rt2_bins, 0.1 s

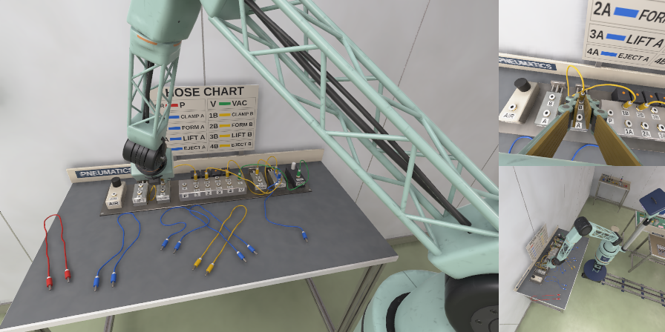R 530 -766 92, -1 -66 -75, -100 2 0, 12. Base. Camera 434 107 721, -23 -80 -56, -97 25 5

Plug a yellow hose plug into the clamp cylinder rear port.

0 128 128 128 129 130 129 254 128 128 128
